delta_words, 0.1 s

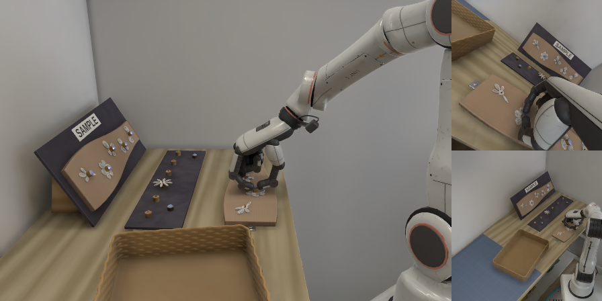R 70 461 948, -3 100 0, -100 -3 9, 0, tips 24 50 154, 31 78 157, 9 64 89, -14 61 80, -32 59 73. Base. Camera 482, 0 35 94, 100 1 0

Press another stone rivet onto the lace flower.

R right 1 down 16 near 3 tipaway 0t503518492i498484491m500500500r499500500l501500501 B500500500
